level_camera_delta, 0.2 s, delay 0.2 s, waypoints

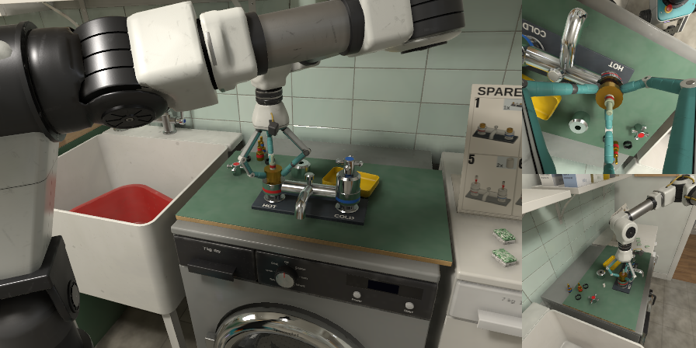R 2 460 805, 0 100 0, -90 0 45, 40, tips 0 -27 168, 23 14 169, -22 12 168. Base. Camera 1383, -3 48 88, 100 6 0

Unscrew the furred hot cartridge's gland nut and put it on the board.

R500500500500490500485t500509495i489493494m509495495 B500500500
